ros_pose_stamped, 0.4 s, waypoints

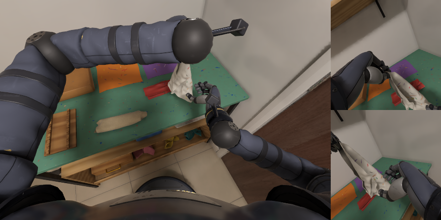R 469 -107 980, 64 59 -48, 72 -69 11, 34, tips 15 23 124, 21 72 125, 4 72 125, -13 72 122, -28 74 109. L 535 -48 1127, 45 -6 -89, -88 -23 -42, 0, tips 15 -42 125, 21 -53 126, 3 -45 125, -12 -47 122, -28 -49 109. Base. Head 0 58. Camera 119 0 1405, 53 0 -85, 0 -100 0
right_pose: {position: {x: 0.4694, y: -0.1065, z: 0.9799}, orientation: {x: -0.780, y: -0.365, z: -0.485, w: 0.154}}
right_gripper: {position: 0.0341}
right_thumb: {thumb_x: 0.0153, thumb_y: 0.0226, thumb_z: 0.1245}
right_index: {index_x: 0.0210, index_y: 0.0717, index_z: 0.1250}
right_middle: {middle_x: 0.0041, middle_y: 0.0717, middle_z: 0.1249}
right_ring: {ring_x: -0.0126, ring_y: 0.0720, ring_z: 0.1217}
right_little: {little_x: -0.0279, little_y: 0.0743, little_z: 0.1093}
left_pose: {position: {x: 0.5346, y: -0.0477, z: 1.1270}, orientation: {x: -0.759, y: 0.608, z: -0.198, w: 0.119}}
left_gripper: {position: 0.0000}
left_thumb: {thumb_x: 0.0151, thumb_y: -0.0424, thumb_z: 0.1246}
left_index: {index_x: 0.0214, index_y: -0.0526, index_z: 0.1263}
left_middle: {middle_x: 0.0027, middle_y: -0.0452, middle_z: 0.1247}
left_ring: {ring_x: -0.0122, ring_y: -0.0467, ring_z: 0.1219}
left_little: {little_x: -0.0276, little_y: -0.0488, little_z: 0.1087}
base: {forward: 0.0000, left: 0.0000, turn_left: 0.000}
head: {pan: 0.002, tilt: 1.014}

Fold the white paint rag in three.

right_pose: {position: {x: 0.4671, y: -0.0938, z: 0.9799}, orientation: {x: -0.792, y: -0.325, z: -0.498, w: 0.137}}
right_gripper: {position: 0.0340}
right_thumb: {thumb_x: 0.0148, thumb_y: 0.0227, thumb_z: 0.1244}
right_middle: {middle_x: 0.0041, middle_y: 0.0715, middle_z: 0.1255}
right_ring: {ring_x: -0.0126, ring_y: 0.0714, ring_z: 0.1217}
right_little: {little_x: -0.0278, little_y: 0.0742, little_z: 0.1093}
left_pose: {position: {x: 0.5351, y: -0.0477, z: 1.1271}, orientation: {x: -0.757, y: 0.612, z: -0.198, w: 0.119}}
left_thumb: {thumb_x: 0.0193, thumb_y: -0.0754, thumb_z: 0.1073}
left_index: {index_x: 0.0191, index_y: -0.0316, index_z: 0.1166}
left_middle: {middle_x: 0.0046, middle_y: -0.0385, middle_z: 0.1206}
left_ring: {ring_x: -0.0122, ring_y: -0.0468, ring_z: 0.1219}
left_little: {little_x: -0.0275, little_y: -0.0488, little_z: 0.1087}
head: {pan: 0.003, tilt: 1.013}
